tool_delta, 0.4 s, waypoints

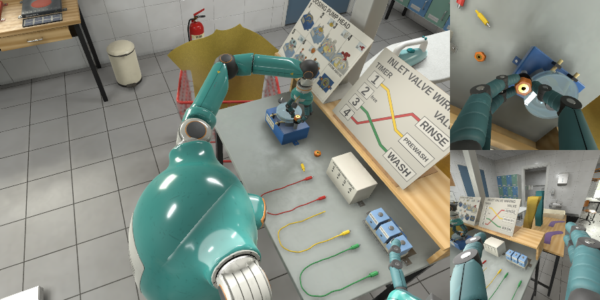R 404 623 220, 66 7 74, 75 -4 -66, 126, tips 0 -75 146, 12 74 147, -12 74 147. L 295 910 958, 0 100 0, -80 0 59, 18, tips 0 18 145, 12 -16 146, -12 -19 146. Base. Camera 1050, -1 76 65, 100 1 0

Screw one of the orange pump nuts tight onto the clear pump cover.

R500500500 L498499500500500599484t500485494i500511496m500512496 B500500500
